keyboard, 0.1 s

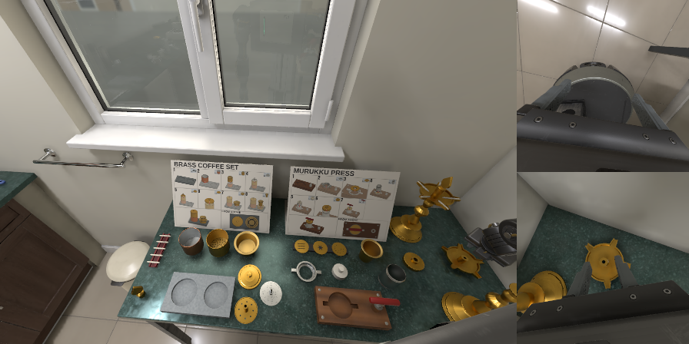R 778 710 342, 46 85 26, 49 0 -87, 42. L -298 1101 -185, 0 99 11, 0 -11 99, 110. Base. Camera 1624, 0 69 72, 100 0 0

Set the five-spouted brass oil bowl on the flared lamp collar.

R> d3 f12 w2
